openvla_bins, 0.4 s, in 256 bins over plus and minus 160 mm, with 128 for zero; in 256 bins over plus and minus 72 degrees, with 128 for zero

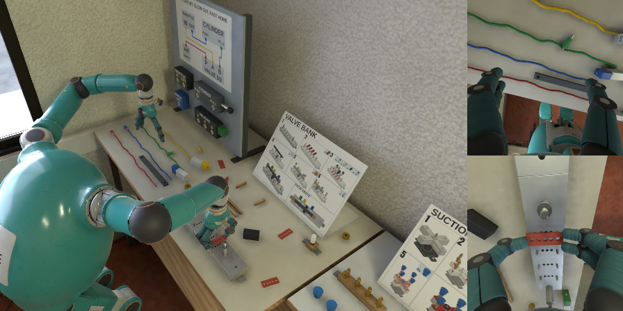R -52 282 1265, 0 80 60, -82 34 -46, 48, tips 0 -34 131, 12 31 131, -12 31 131. L -358 -100 1641, -2 79 61, 77 40 -50, 126, tips 0 75 145, 12 -74 147, -12 -74 147. Base. Camera 1048, 1 -79 -61

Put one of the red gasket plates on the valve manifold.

127 135 131 128 128 128 66 128 128 128 128 128 128 128 128 128 128 128 128 128 128 128 255 128 128 128 128 128 128 128 128 128 128 128 128
